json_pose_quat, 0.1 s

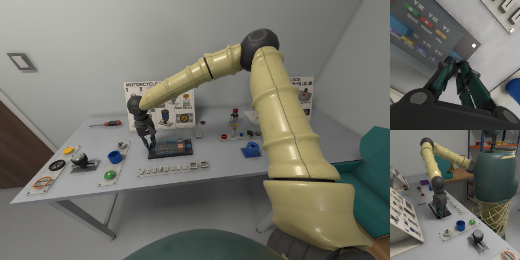R 678 26 35, -1 -1 -100, -17 99 0, 18. Base. Head -20 39. Camera 131 -29 534, 73 -27 -63, -34 -94 0
{"arm": {"position": [0.678, 0.026, 0.035], "rotation": [0.003, 0.085, -0.996, 0.002], "gripper": 0.018}, "base": [0.000, 0.000, 0.000], "head": [-0.350, 0.680]}

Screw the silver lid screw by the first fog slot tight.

{"arm": {"position": [0.675, 0.034, 0.034], "rotation": [0.002, 0.315, -0.949, 0.003], "gripper": 0.019}, "base": [0.000, 0.000, -0.001]}
